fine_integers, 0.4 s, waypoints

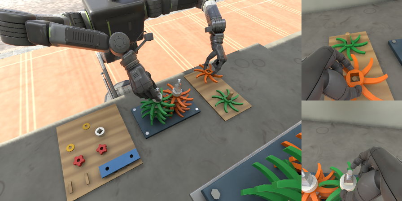R 576 -34 168, 15 48 -87, 96 -28 1, 33, tips 15 14 124, 15 80 125, 6 44 74, -10 40 65, -22 40 59. L 504 332 71, 9 -49 -86, -98 -17 0, 21, tips 16 -22 124, 15 -71 125, 7 -45 62, -10 -43 56, -22 -42 51. Base. Camera 905 -223 626, -54 26 -80, 46 89 -1
57611,-3391,16823,-22170,-16611,-6003,3296,1530,1363,12397,1532,7964,12513,590,4354,7406,-994,3996,6483,-2176,3975,5919,50384,33202,7139,21052,-17677,5689,2061,1553,-2228,12394,1513,-7090,12490,672,-4490,6249,-997,-4259,5567,-2171,-4158,5097,0,0,0

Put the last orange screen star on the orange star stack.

56807,-5845,22423,-22180,-16597,-5985,3300,1542,1419,12401,1530,7928,12513,575,4386,7420,-995,3999,6627,-2079,3880,5992,51297,30315,13990,21034,-17675,5677,536,1679,-4060,11971,1759,-5213,11989,674,-4508,6233,-1006,-4318,5541,-2130,-4156,5090,-2,0,-2
